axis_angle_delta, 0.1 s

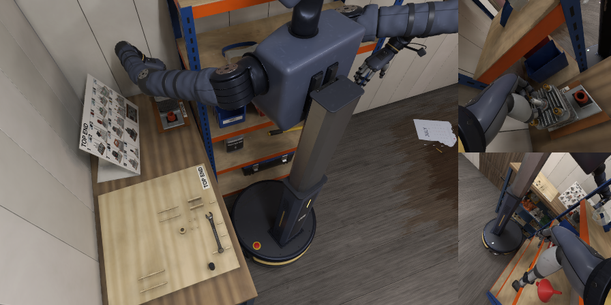R 17 -467 242, 0 0 -100, 13 99 0, 96, tips 15 -12 123, 21 106 124, 4 106 125, -13 107 122, -28 104 102. L 614 251 205, 0 1 -100, 25 97 1, 14, tips 15 -26 125, 15 -67 125, 6 -44 74, -9 -40 66, -21 -39 59. Base. Camera -417 558 1135, 47 -30 -83, -58 -81 -4

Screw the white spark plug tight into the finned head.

right position: 0.0 0.0 0.0; thumb: 0.0 0.0 0.0; index: 0.0 0.0 0.0; middle: 0.0 0.0 0.0; ring: 0.0 0.0 0.0
left position: 0.0 0.0 0.0; rotation: -1.00 -0.07 -0.05 0.1; gripper: 1.5; thumb: 0.0 0.0 0.0; index: 0.0 0.0 0.0; middle: 0.0 0.0 0.0; ring: 0.0 0.0 0.0; little: 0.0 0.0 -0.1
base: 0.0 0.0 0.0
